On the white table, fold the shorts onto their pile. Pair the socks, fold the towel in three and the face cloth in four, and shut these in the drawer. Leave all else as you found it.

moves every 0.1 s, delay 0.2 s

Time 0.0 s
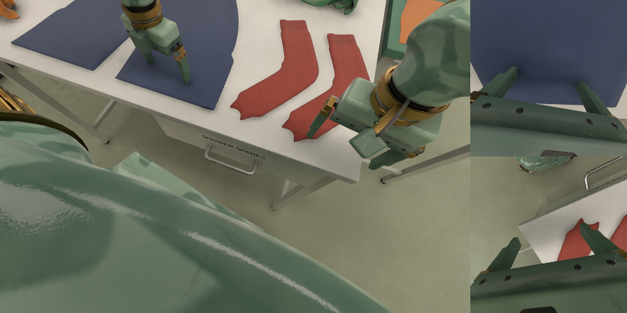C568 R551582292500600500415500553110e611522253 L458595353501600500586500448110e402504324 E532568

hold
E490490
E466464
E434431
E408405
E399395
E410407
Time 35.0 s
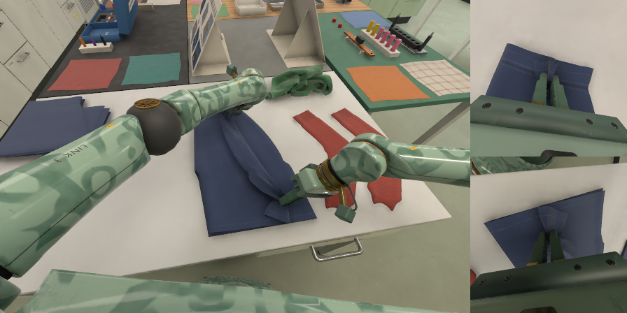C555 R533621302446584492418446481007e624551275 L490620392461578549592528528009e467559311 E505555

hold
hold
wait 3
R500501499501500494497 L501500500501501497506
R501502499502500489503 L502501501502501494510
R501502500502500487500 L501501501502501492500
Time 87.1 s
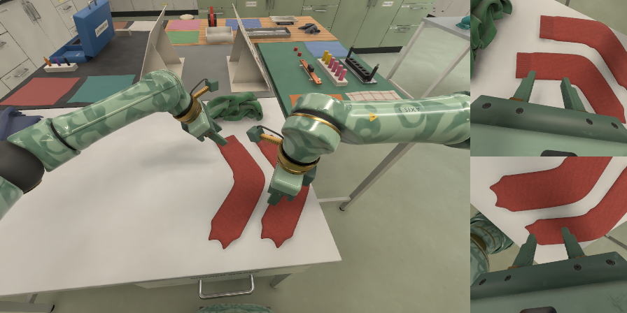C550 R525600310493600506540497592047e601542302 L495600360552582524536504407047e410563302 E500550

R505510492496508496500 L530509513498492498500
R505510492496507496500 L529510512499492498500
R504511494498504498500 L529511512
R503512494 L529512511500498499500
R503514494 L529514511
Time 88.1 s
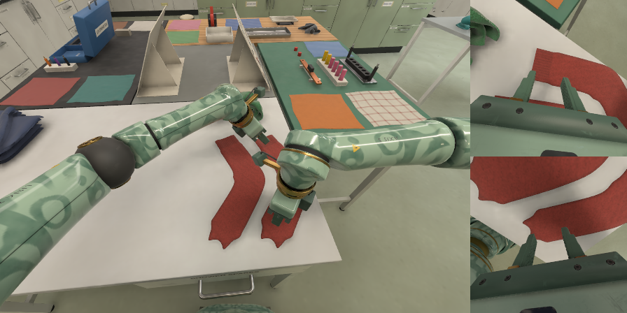C550 R530614304500600500551500586047e601550301 L527614373552581527548499412047e448566306 E500550

R501514497 L514514505
R500513498 L509512502
R500511499 L504510501
R500509499 L501509500
R500508500 L499508500
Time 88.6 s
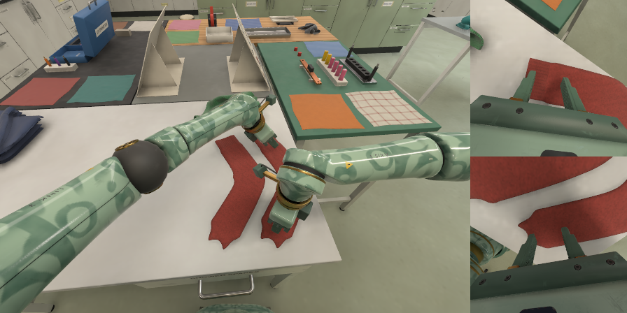C550 R530622303500600500551500586047e601554300 L534621376552581528548500412047e461566304 E500550

R500507499 L499507500
R500506499 L500506500
R500505500 L500505499
R500503500 L500502499500500500497
R500501500500500500497 L499502500500500501496
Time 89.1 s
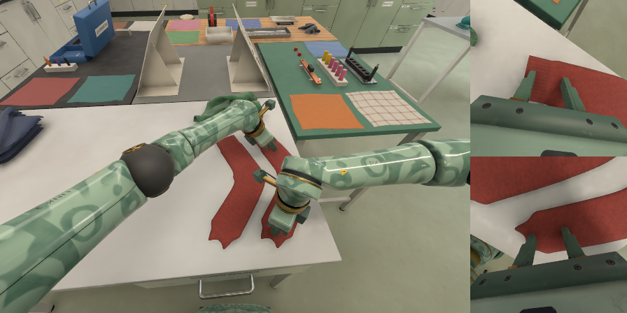C550 R530626303500600500551500586047e601557299 L534625376552581528548500412047e463567303 E500550

L500502500500500501510
L499502500500500500503
hold
hold
hold
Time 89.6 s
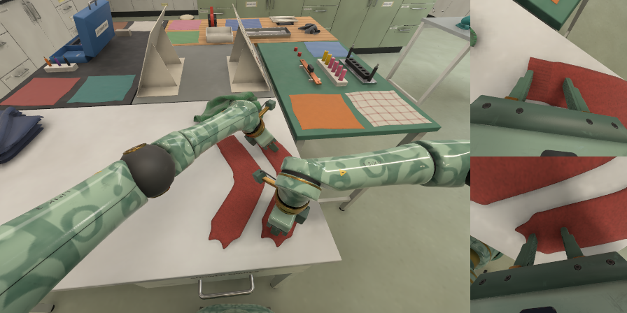C550 R530626303500600500551500586044e601557299 L534625376552581528548500412047e463567303 E500550

R500500500500500500503
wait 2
R500501500
R500502500500500500497 L499502500500500501495
hold
R500502500 L500502499500500501497
hold
R500502500500500500495 L499502500500500500497
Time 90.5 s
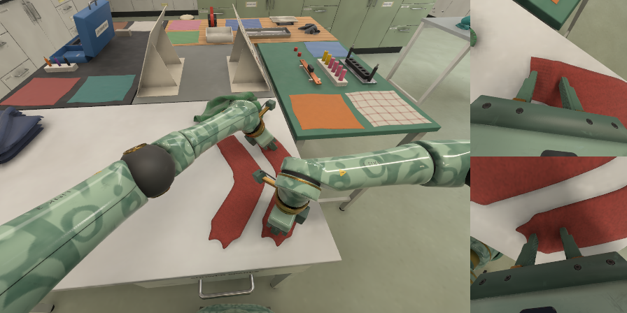C550 R530626303500600500551500586041e601557300 L534625376552581528548500412042e463567303 E500550

R501502501 L499502499
R501502501500500500494 L500502499500500500495
R502502502 L500502498
R502502502499500500495 L501502498500500501494
R502502503 L501502497
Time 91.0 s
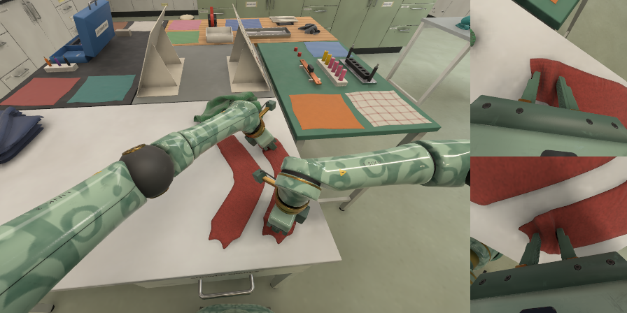C550 R530626303500600501551499586031e601557300 L534625376552581528547500412032e463567303 E500550

R502502503500500500495 L501502496500500500495
R503502503 L501502496
R503502503500500500495 L502502496499500500495
R503502504 L502502496
R503502504500501500492 L502502496500500501492
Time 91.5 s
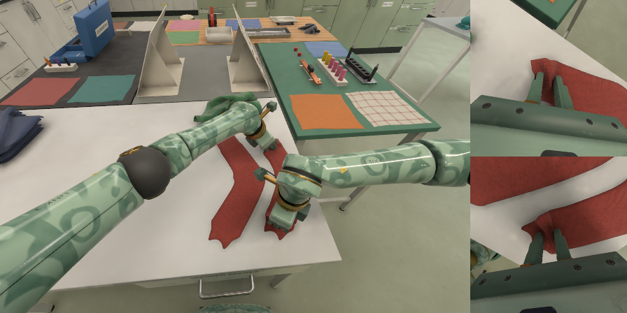C550 R532626305500600500551500586016e602556299 L535625374552580528548500412016e461569303 E500550

R503502504500501500492 L501502496500500501492
R503502504 L501502495
L501502496500500500495
R501502502
hold
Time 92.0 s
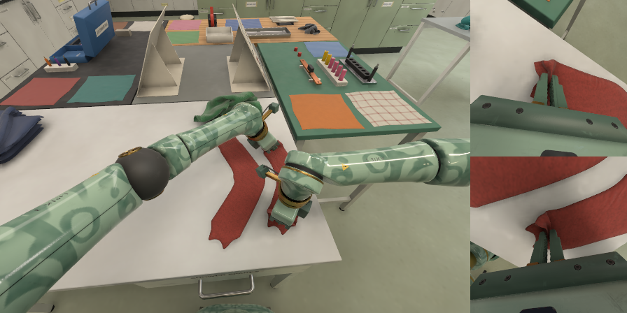C550 R533626307500600500551500586007e603556299 L536625372552581528548500412006e459570303 E500550

hold
hold
R500496500 L499496500e498495503
R500490501 L499490499e495494505
R499486501500500500495 L498486499e493495505
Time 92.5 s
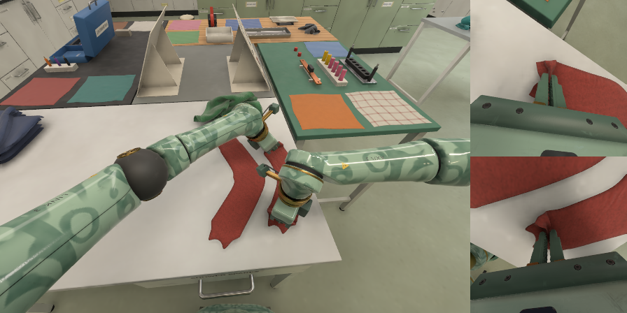C550 R533626307500600500551500586007e603556299 L536625372552581528548500412004e459570303 E500550

R498484500 L497485499
R497484500 L497484499
R497484500 L497484499
R496483500 L496484499
R494483500 L494483499
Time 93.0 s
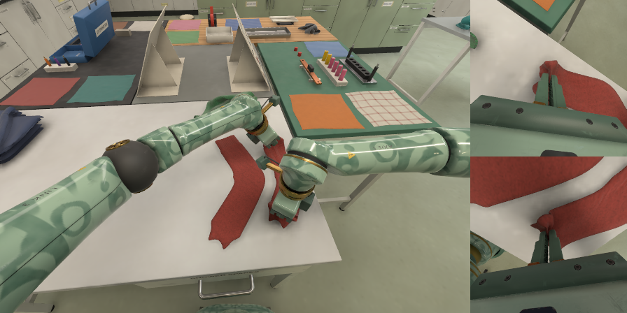C550 R532618307500600500551500586005e603552299 L535617371552581528548500412004e455567305 E500550

R493482500 L492482499
R491482500 L491482499
R490482499 L489481500
R489481500 L488481499
R487480500 L486481499
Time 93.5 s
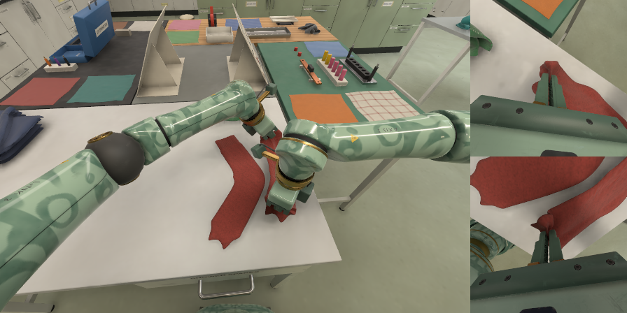C550 R528609307500600500551500586005e600547302 L531608371552581528548500412004e449564307 E500550

R487482500 L486481499
R492489499 L492488499
R497496499 L498496499
hold
hold
